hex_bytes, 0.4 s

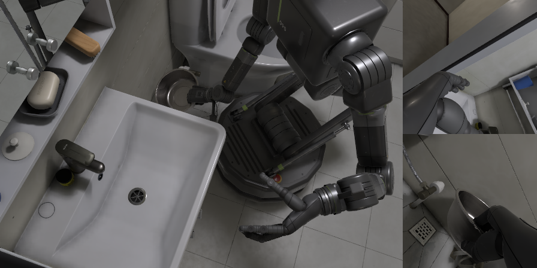R 6 1494 895, -4 95 32, -98 -10 18, 0, tips 17 40 124, 22 54 125, 4 49 125, -13 47 120, -27 50 110. L 132 791 225, -93 1 38, 37 -23 90, 96, tips 15 12 123, 21 -106 124, 4 -106 125, -13 -107 122, -28 -104 102. Camera 1838, 2 90 44, 100 -2 0

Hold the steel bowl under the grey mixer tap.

7DA7F87CB800800800FFF7F27FF8008027EF7F480080080080080080080080080082D8018068007EC7F8000800800800800800800800800800800800800800800800
